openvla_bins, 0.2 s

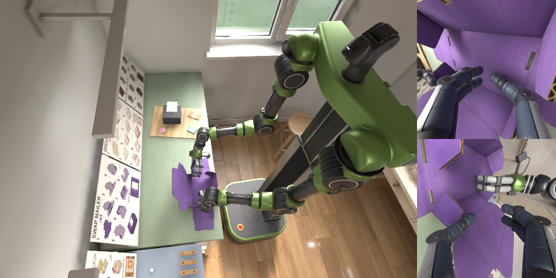R -77 205 1385, -7 98 -20, 42 -16 -90, 45, tips 0 -28 145, 12 34 147, -12 34 147. L -43 339 1391, -24 -6 97, -4 100 6, 11, tips 0 14 145, 12 -14 147, -12 -14 147. Base. Camera 1387, 6 -52 -85

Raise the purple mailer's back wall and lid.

128 128 128 128 128 128 152 128 125 127 128 128 128 128 128 128 128 128 128 128 128 128 89 128 129 128 128 128 128 128 128 128 128 128 128
